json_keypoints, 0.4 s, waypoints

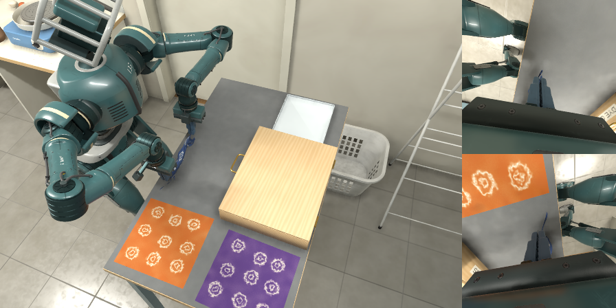R 303 -133 72, 0 9 -100, -100 0 0, 2. L 294 94 72, -1 -8 -100, 100 9 -1, 2. Base. Camera 827 -661 1091, -27 55 -79, 92 38 -5
{"right": {"points": [303.3, -144.6, 191.7, 313.6, -133.5, 72.1, 291.9, -133.5, 72.2]}, "left": {"points": [295.1, 104.6, 191.6, 305.4, 95.5, 71.8, 283.6, 93.5, 72.1]}, "base": [0.0, 0.0, 0.000]}

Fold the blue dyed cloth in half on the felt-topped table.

{"right": {"points": [336.8, -144.5, 166.6, 346.0, -133.0, 47.1, 326.0, -133.1, 47.2]}, "left": {"points": [327.6, 105.3, 167.0, 339.9, 97.2, 47.3, 316.8, 94.9, 47.3]}, "base": [-0.8, 0.0, 0.000]}
